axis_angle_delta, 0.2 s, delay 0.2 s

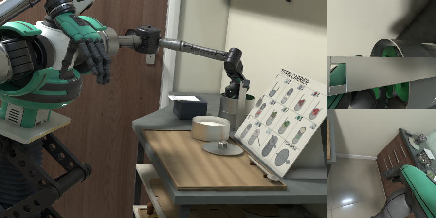R 328 -334 311, -1 0 -100, 98 -18 -1, 96, tips 15 -12 123, 21 106 124, 4 106 125, -13 107 122, -28 104 102. L 520 619 102, -46 33 -83, -64 -76 5, 2, tips 17 -34 106, 18 -57 107, 7 -45 63, -10 -43 57, -22 -41 51. Base. Camera 838 -1458 535, -26 94 -23, 95 29 8

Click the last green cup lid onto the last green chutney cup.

right position: -0.1 0.0 0.1; rotation: 0.33 -0.93 0.14 0.1; index: 0.0 0.0 0.0; ring: 0.0 0.0 0.0
left position: 0.0 -0.1 0.9; rotation: -0.13 0.96 0.24 0.2; gripper: 0.0; thumb: 0.0 -0.2 -0.1; index: 0.1 0.3 -0.2; middle: 0.0 0.0 0.1; ring: 0.0 0.0 0.0; little: 0.0 0.0 0.0
